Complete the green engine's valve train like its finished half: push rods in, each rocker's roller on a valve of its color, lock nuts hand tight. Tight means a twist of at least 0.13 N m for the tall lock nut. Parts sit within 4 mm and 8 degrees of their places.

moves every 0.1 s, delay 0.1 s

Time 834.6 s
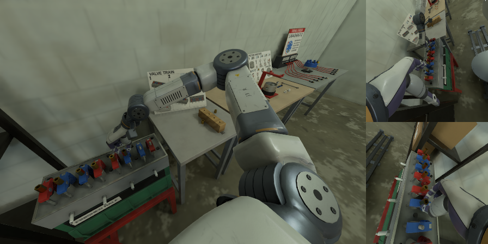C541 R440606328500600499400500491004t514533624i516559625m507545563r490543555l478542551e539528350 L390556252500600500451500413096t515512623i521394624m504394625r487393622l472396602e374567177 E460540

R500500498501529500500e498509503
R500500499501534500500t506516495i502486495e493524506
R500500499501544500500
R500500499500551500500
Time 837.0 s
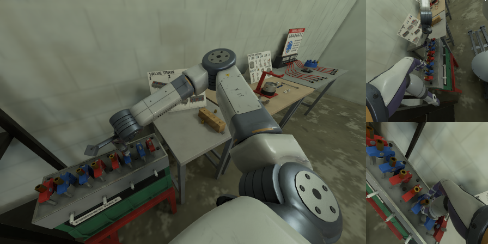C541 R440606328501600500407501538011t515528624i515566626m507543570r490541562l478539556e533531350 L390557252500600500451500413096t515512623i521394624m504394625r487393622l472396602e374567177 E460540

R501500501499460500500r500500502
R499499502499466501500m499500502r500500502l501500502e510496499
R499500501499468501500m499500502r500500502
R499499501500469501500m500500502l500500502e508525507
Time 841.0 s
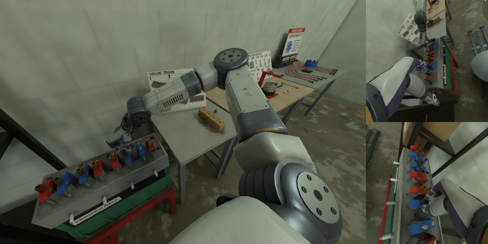C541 R440606328500600500400500506004t513533624i516559625m507545563r490543556l478542551e539530350 L390557252500600500451500413096t515512623i521394624m504394625r487393622l472396602e374567177 E460540

R500500499500536500500
R500500499500543500500
R500500499500548499500t505516495e465496494
R500500499501550499500
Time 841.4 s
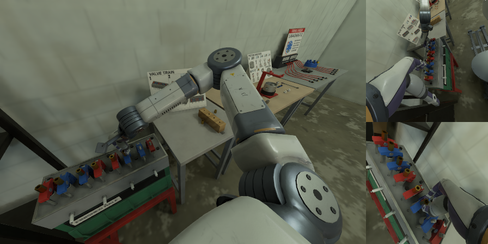C541 R440606328500600499421501561004t513533624i516559625m507545563r490543556l478542551e530529349 L390556252500600500451500413096t515512623i521394624m504394625r487393622l472396602e374567177 E460540

R500500499501552499500e451494487
R499500499500553499500
R499500499500553499500e452501483
R499500499501552499500
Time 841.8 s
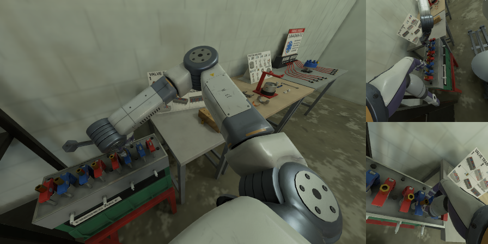C541 R440606328499600499485501599004t514533624i516559625m507545563r490543556l478542551e511528344 L390557252500600500451500413096t515512623i521394624m504394625r487393622l472396602e374567177 E460540

R499500499501547499500
R499500499500538499500
R499500499499525499500t502509498i501492498e484504492
Rt501500500i500499500
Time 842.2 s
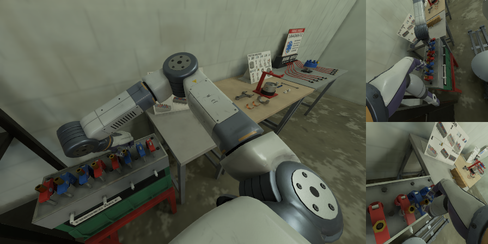C541 R440606328499600500540500592005t513533624i515560626m507545563r490543556l478542551e500531339 L390556252500600500451500413096t515512623i521394624m504394625r487393622l472396602e374567177 E460540

R499500499500496499500t501498500i500502500
R499500499500483499500t501496500i500503499
R500500500500470500500t501495500i500503499
R501500500500458500500t500497500
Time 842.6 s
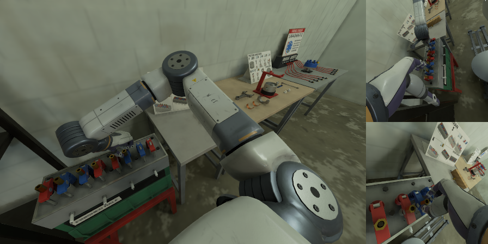C541 R440606328500600500517500598010t514529624i515563625m507545563r490543556l478542551e504530340 L390556252500600500451500413096t515512623i521394624m504394625r487393622l472396602e374567177 E460540

R501500500500450500500i500502500m500500502r500499501l500499501e538492515
R501500500500448500500m500501504r500499502l501497503
R501500499500447500500t501500500i500501500m500499505r500498506l500499504
R500500500499447500500m499498507r500499504l501498504e550503514
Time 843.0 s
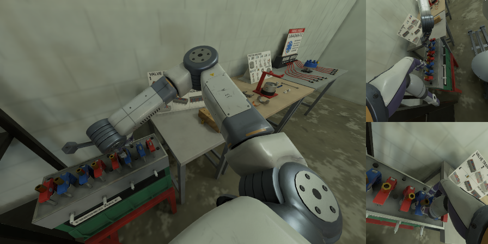C541 R440606328500600500446500584013t514528624i515565625m507545567r490541559l478540553e520529347 L390557252500600500451500413096t515512623i521394624m504394625r487393622l472396602e374567177 E460540

R500499500499448500500m499498506l501499505
R500499500500449500500m500500505r500500502l501499504e540502507
R500500500500453501500m500500502l500500503e528496502
R500500501499461501500m500500502r500500502l500500502
